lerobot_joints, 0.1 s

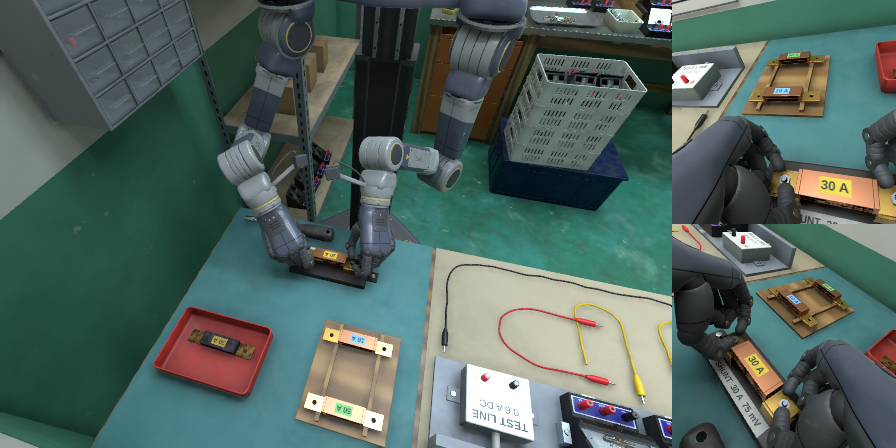R joints 40 30 -56 101 49 -80 3, 460 -60 36, -20 32 -93, 85 52 0, 4, tips 17 33 106, 18 62 108, 7 43 70, -10 41 61, -21 40 54. L joints -24 12 -10 111 -23 -88 67, 462 38 36, 20 -32 -93, -85 -52 0, 5, tips 17 -33 106, 18 -62 108, 6 -44 74, -10 -40 65, -22 -39 59. Torso joints 521. Base. Camera 847 106 633, -62 -17 -77, -25 97 0
{"right_j1.pos": 40.4, "right_j2.pos": 29.6, "right_j3.pos": -55.8, "right_j4.pos": 101.1, "right_j5.pos": 49.3, "right_j6.pos": -79.9, "right_j7.pos": 3.4, "right_grip.pos": 5, "right_thumb_x.pos": 17.4, "right_thumb_y.pos": 33.1, "right_thumb_z.pos": 106.3, "right_index_x.pos": 17.8, "right_index_y.pos": 61.7, "right_index_z.pos": 108.1, "right_middle_x.pos": 6.8, "right_middle_y.pos": 43.2, "right_middle_z.pos": 69.8, "right_ring_x.pos": -9.7, "right_ring_y.pos": 41.1, "right_ring_z.pos": 61.3, "right_little_x.pos": -21.4, "right_little_y.pos": 40.3, "right_little_z.pos": 54.4, "left_j1.pos": -23.9, "left_j2.pos": 11.6, "left_j3.pos": -10.2, "left_j4.pos": 111.4, "left_j5.pos": -23.5, "left_j6.pos": -88.2, "left_j7.pos": 66.6, "left_grip.pos": 5, "left_thumb_x.pos": 17.4, "left_thumb_y.pos": -32.9, "left_thumb_z.pos": 105.9, "left_index_x.pos": 18.1, "left_index_y.pos": -61.5, "left_index_z.pos": 107.9, "left_middle_x.pos": 6.2, "left_middle_y.pos": -43.8, "left_middle_z.pos": 73.9, "left_ring_x.pos": -9.9, "left_ring_y.pos": -40.4, "left_ring_z.pos": 65.2, "left_little_x.pos": -21.6, "left_little_y.pos": -39.2, "left_little_z.pos": 58.7, "t1.pos": 521.1, "forward.pos": 0.0, "left.pos": 0.0, "turn_left.pos": 0.0}

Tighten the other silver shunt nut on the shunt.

{"right_j1.pos": 40.4, "right_j2.pos": 29.6, "right_j3.pos": -55.8, "right_j4.pos": 101.1, "right_j5.pos": 49.3, "right_j6.pos": -79.9, "right_j7.pos": 3.4, "right_grip.pos": 4, "right_thumb_x.pos": 17.6, "right_thumb_y.pos": 33.4, "right_thumb_z.pos": 106.3, "right_index_x.pos": 17.4, "right_index_y.pos": 61.6, "right_index_z.pos": 108.0, "right_middle_x.pos": 5.8, "right_middle_y.pos": 43.2, "right_middle_z.pos": 73.8, "right_ring_x.pos": -9.7, "right_ring_y.pos": 41.1, "right_ring_z.pos": 62.7, "right_little_x.pos": -20.4, "right_little_y.pos": 38.3, "right_little_z.pos": 57.4, "left_j1.pos": -23.9, "left_j2.pos": 11.6, "left_j3.pos": -10.2, "left_j4.pos": 111.4, "left_j5.pos": -23.4, "left_j6.pos": -88.1, "left_j7.pos": 66.6, "left_grip.pos": 5, "left_thumb_x.pos": 17.4, "left_thumb_y.pos": -32.9, "left_thumb_z.pos": 105.9, "left_index_x.pos": 18.7, "left_index_y.pos": -61.6, "left_index_z.pos": 107.9, "left_middle_x.pos": 6.2, "left_middle_y.pos": -44.0, "left_middle_z.pos": 74.2, "left_ring_x.pos": -9.9, "left_ring_y.pos": -40.4, "left_ring_z.pos": 65.8, "left_little_x.pos": -21.6, "left_little_y.pos": -39.2, "left_little_z.pos": 59.9, "t1.pos": 521.1, "forward.pos": 0.0, "left.pos": 0.0, "turn_left.pos": 0.0}
